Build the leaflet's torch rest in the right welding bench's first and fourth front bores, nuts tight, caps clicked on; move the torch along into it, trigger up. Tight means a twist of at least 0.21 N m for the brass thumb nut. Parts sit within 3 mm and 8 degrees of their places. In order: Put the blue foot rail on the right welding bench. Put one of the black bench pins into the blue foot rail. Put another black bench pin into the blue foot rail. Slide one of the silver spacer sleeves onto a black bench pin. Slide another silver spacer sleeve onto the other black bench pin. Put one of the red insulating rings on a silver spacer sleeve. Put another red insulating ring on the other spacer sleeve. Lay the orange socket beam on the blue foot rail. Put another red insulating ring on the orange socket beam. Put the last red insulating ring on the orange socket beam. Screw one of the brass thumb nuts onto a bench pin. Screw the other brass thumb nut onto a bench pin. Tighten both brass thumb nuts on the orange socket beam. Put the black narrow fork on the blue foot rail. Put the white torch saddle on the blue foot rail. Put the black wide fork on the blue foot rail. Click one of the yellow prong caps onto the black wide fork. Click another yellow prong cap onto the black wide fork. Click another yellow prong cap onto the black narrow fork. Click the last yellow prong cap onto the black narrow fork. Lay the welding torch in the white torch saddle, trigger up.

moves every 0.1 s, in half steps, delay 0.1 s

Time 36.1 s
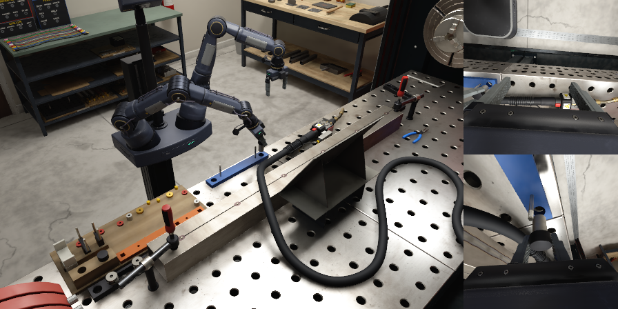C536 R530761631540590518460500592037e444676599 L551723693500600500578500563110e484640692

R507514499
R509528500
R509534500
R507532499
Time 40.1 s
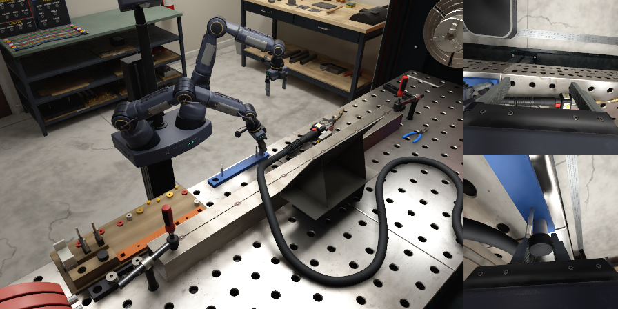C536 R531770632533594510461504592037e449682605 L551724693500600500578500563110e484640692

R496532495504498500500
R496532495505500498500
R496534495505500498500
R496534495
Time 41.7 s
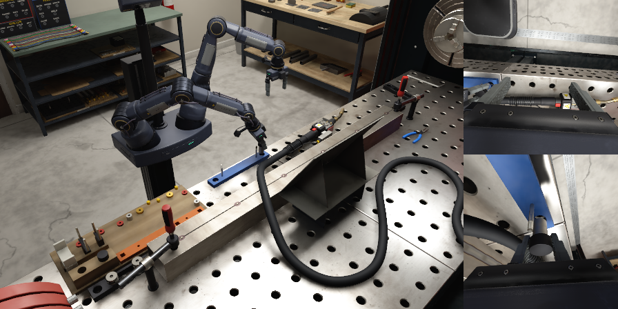C536 R530766631535592515461500592037e447680602 L551723693500600500578500563110e484640692

hold
R507502499502500496500
R507502499503500495500
R507504499
R507504499502498496500
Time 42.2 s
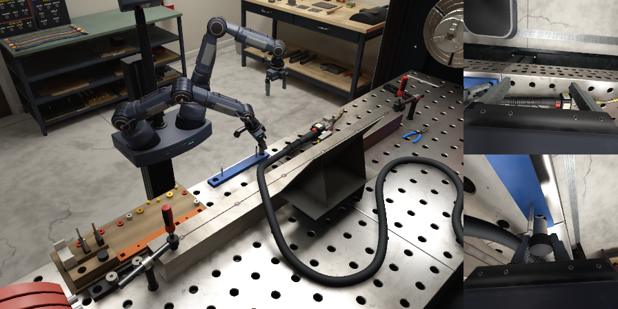C536 R531767631537591516461500592037e447680601 L551723693500600500578500563110e484640692

R507508499
R505512498501500498500
R506514501
R505514498
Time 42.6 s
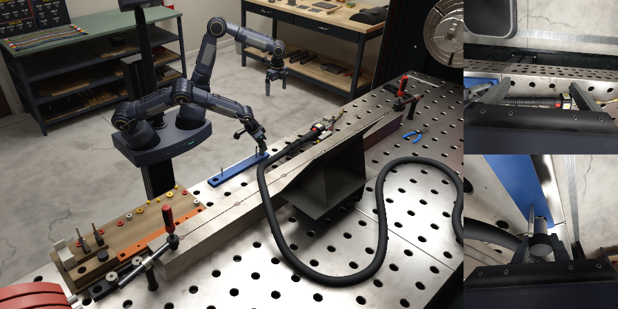C536 R531768631539591517460500592037e447680600 L551724693500600500578500563110e484640692

R505516498
R504518497
R501516498
R499512497
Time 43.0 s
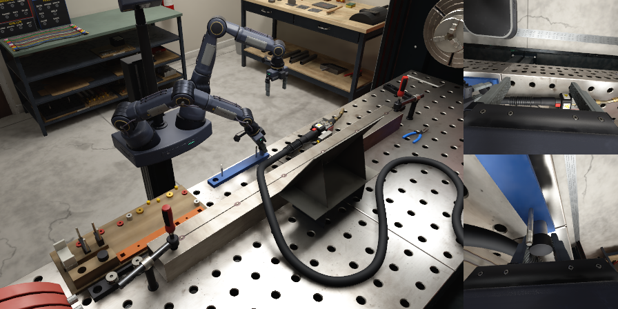C536 R531772632539590517460500592037e448682600 L551724693500600500578500563110e484640692

R496510495
R495506493
hold
R500502496
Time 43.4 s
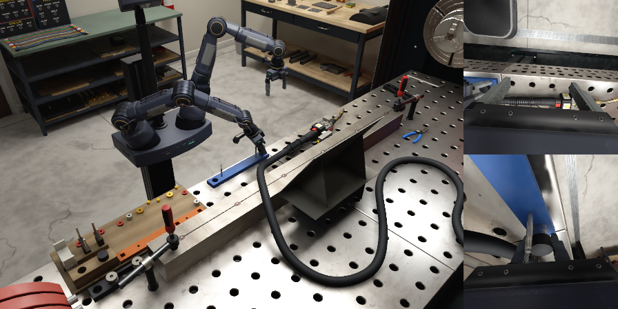C536 R530774631540590517460500592037e448682599 L551724693500600500578500563110e484640692

hold
hold
R504506497
R502510496
R502512496
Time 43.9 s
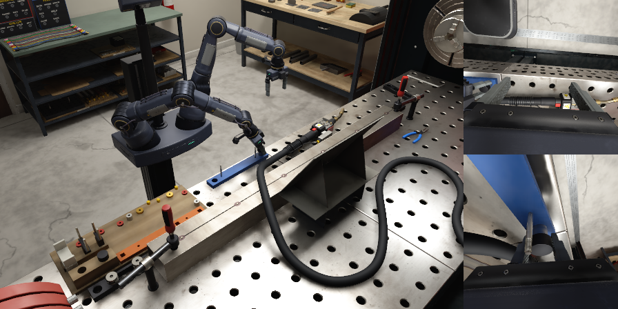C536 R530774631540590517460500592037e448683599 L551724693500600500578500563110e484640692

R502512496
hold
R504506497
hold
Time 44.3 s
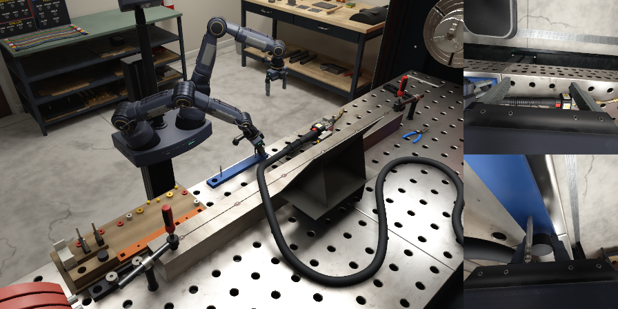C536 R530776631540590517460500592037e448684599 L551724693500600500578500563110e484640692

hold
R504504497499500502510
hold
R504502497
hold
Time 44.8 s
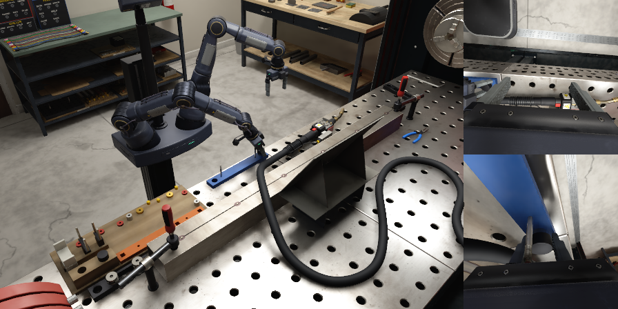C536 R530776631539590517461500592046e448684599 L551724693500600500578500563110e484640692

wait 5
R504504500
hold
hold
hold
R505488498
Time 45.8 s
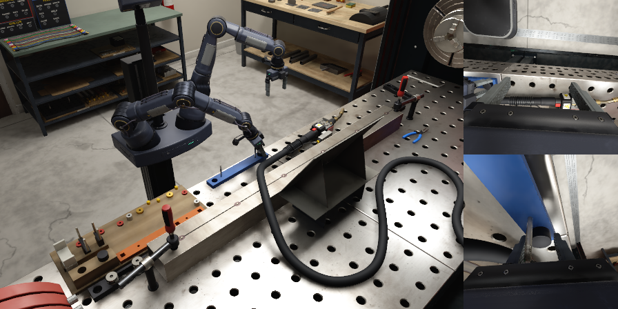C536 R529776631539591517461500592047e448684600 L551724693500600500578500563110e484640692

R505468498
R502444496
R497426489500502500500
R481424472499506502500
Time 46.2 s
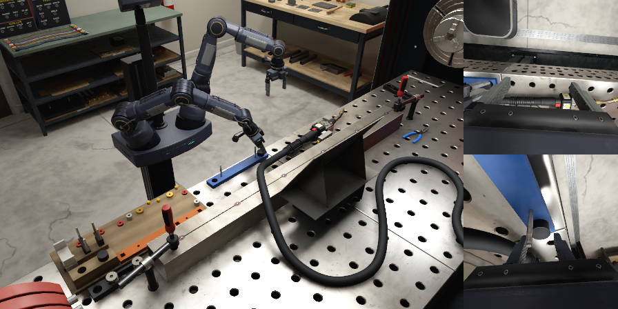C536 R529770631539590517461500592047e446680599 L551724693500600500578500563110e484640692

R466436454499510502500
R449460435500516504500
R438482422500520504500
R432494417500522504500
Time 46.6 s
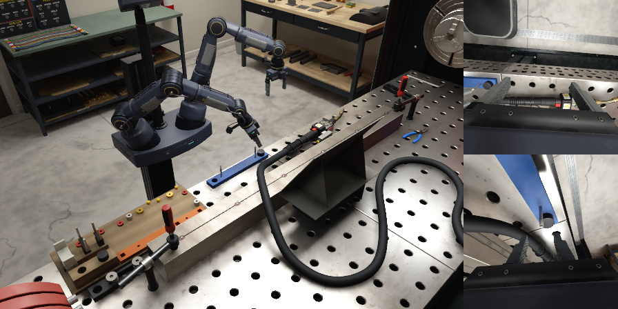C536 R521756622539591513468500595047e437667596 L551724693500600500578500563110e484640692

R430498416500522504500
R430500416499520506500
R430500416499520506500
R429500413499522506500
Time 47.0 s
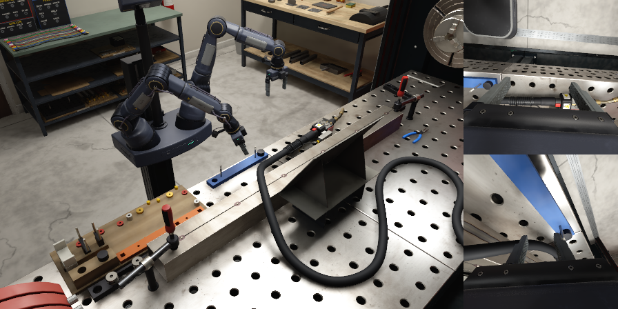C536 R505754604539592507484500599047e425659589 L551724693500600500578500563110e484640692

R432500417500522504500
R432500417500522504500
R430500416500520504500
R432500417500520504500
